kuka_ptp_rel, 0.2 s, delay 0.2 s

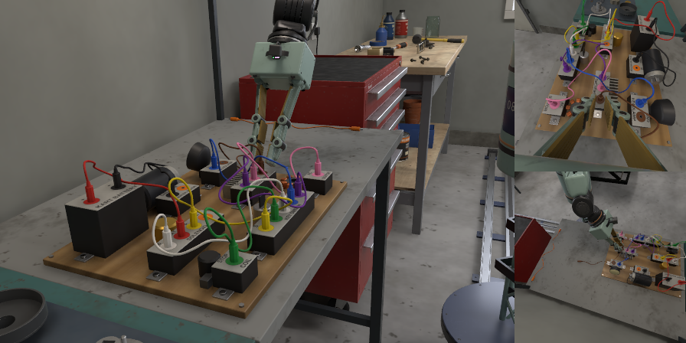R joints 6 51 117 102 29 -157, 815 83 82, 33 44 -83, 80 -60 -1, 22. Torso joints 260. Base. Camera 1008 1030 397, -17 -92 -34, -98 20 -5

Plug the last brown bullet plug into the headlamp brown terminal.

PTP_REL {A1 2.51, A2 -3.09, A3 0.14, A4 -11.10, A5 -0.30, A6 8.08}
